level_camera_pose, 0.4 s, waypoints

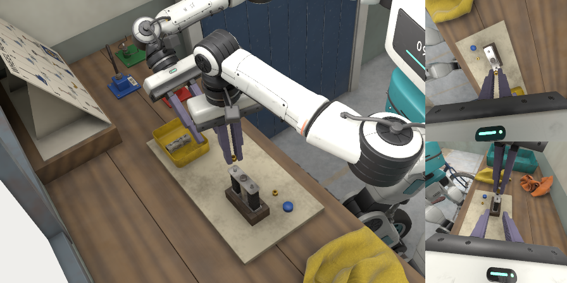R -112 722 689, 45 62 -65, -82 0 -57, 36. L -57 713 610, 0 100 -1, -94 0 -34, 11. Camera 876, -10 73 67, 99 14 0
R472681422545562435418500443036 L486678403500600499406500466011

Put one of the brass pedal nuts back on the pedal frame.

L486682402500600500406500466000
